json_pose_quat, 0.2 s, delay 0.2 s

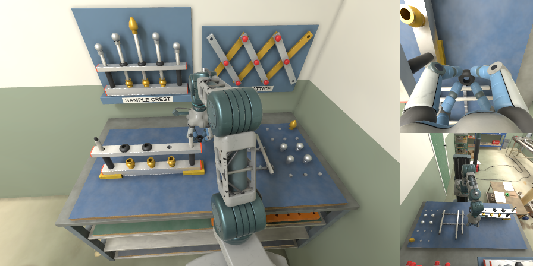R 601 121 121, 0 0 -100, 67 -74 0, 32, tips 0 -24 157, 25 0 157, 0 27 157, -26 0 157. Base. Head -4 43. Camera 23 158 683, 73 -5 -68, -6 -100 0
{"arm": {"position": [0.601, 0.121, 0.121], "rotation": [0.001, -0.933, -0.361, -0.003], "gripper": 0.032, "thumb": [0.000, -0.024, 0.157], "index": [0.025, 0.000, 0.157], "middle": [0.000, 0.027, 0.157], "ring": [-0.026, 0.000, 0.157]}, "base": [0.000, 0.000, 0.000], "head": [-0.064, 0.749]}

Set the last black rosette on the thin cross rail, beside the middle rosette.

{"arm": {"position": [0.596, 0.190, 0.193], "rotation": [0.000, -0.890, -0.456, 0.001], "gripper": 0.018, "thumb": [0.000, -0.018, 0.154], "index": [0.014, 0.000, 0.152], "middle": [0.000, 0.015, 0.152], "ring": [-0.015, 0.000, 0.152]}, "base": [0.000, 0.000, 0.001]}
